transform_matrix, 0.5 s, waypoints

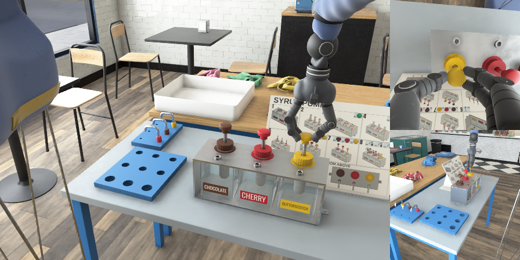R 509 -731 245, 1 3 -100, 14 99 3, 27, tips 0 -24 176, 15 25 177, -15 25 178. Base. Camera -485 -648 727, 87 23 -44, 24 -97 -2
matrix: -0.990 0.141 0.015 0.509 0.141 0.990 0.029 -0.731 -0.011 0.030 -0.999 0.245; gripper: 0.027; thumb: 0.000 -0.024 0.176; index: 0.015 0.025 0.177; middle: -0.015 0.025 0.178
base: 0.000 0.000 0.000

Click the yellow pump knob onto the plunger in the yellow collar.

matrix: -0.989 0.148 0.009 0.508 0.148 0.989 0.026 -0.730 -0.006 0.027 -1.000 0.227; gripper: 0.012; thumb: 0.000 0.007 0.162; index: 0.015 0.000 0.168; middle: -0.015 -0.001 0.167
